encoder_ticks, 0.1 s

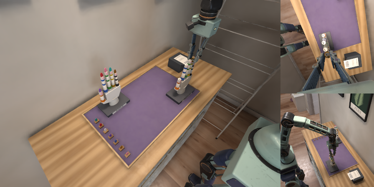R joints 21 17 -3 103 1 60 -112, 450 -185 264, 0 0 -100, 100 -5 0, 22. Torso joints 441. Base. Camera 219 416 658, 47 -47 -75, -71 -71 0
2288,2244,2011,3220,2059,2728,779,22,441,0,0,2048

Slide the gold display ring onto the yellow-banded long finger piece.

2289,2258,2012,3238,2060,2695,778,0,441,0,0,2048
